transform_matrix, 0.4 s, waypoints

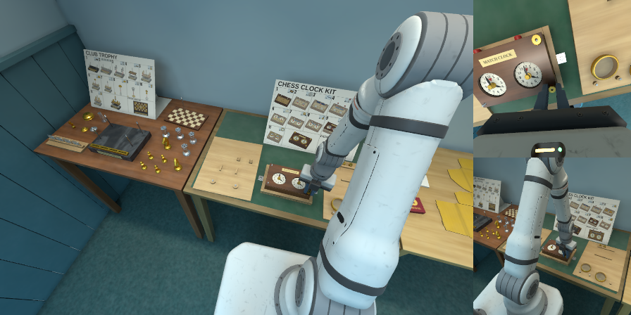R 427 -28 65, -1 0 -100, -24 -97 1, 14. Base. Camera -3 166 764, 60 13 -79, 21 -98 0
matrix: 0.970 -0.245 -0.005 0.427 -0.245 -0.970 -0.004 -0.028 -0.004 0.006 -1.000 0.065; gripper: 0.014
base: 0.000 0.000 0.000

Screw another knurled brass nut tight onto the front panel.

matrix: 0.852 -0.523 -0.007 0.427 -0.523 -0.852 -0.003 -0.028 -0.004 0.006 -1.000 0.064; gripper: 0.009
